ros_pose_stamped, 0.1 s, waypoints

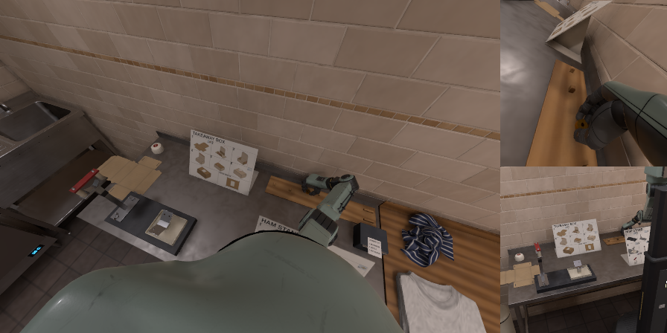R 678 -90 31, 2 4 -100, 38 92 5, 18, tips 19 35 149, 31 70 150, 8 74 149, -13 49 75. Base. Head 24 53. Camera 98 30 913, 55 24 -80, 41 -91 0
pose: {position: {x: 0.6776, y: -0.0903, z: 0.0314}, orientation: {x: 0.194, y: 0.981, z: 0.023, w: 0.006}}
gripper: {position: 0.0176}
thumb: {thumb_x: 0.0189, thumb_y: 0.0354, thumb_z: 0.1487}
index: {index_x: 0.0307, index_y: 0.0704, index_z: 0.1498}
middle: {middle_x: 0.0084, middle_y: 0.0738, middle_z: 0.1493}
ring: {ring_x: -0.0133, ring_y: 0.0486, ring_z: 0.0750}
base: {forward: 0.0000, left: 0.0000, turn_left: 0.000}
head: {pan: 0.418, tilt: 0.925}

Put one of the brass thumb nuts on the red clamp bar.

pose: {position: {x: 0.6776, y: -0.0903, z: 0.0514}, orientation: {x: 0.190, y: 0.981, z: 0.023, w: 0.007}}
gripper: {position: 0.0029}
thumb: {thumb_x: 0.0206, thumb_y: 0.0521, thumb_z: 0.1442}
index: {index_x: 0.0291, index_y: 0.0627, index_z: 0.1472}
middle: {middle_x: 0.0082, middle_y: 0.0672, middle_z: 0.1465}
ring: {ring_x: -0.0133, ring_y: 0.0486, ring_z: 0.0720}
base: {forward: 0.0000, left: 0.0000, turn_left: -0.001}
head: {pan: 0.407, tilt: 0.925}
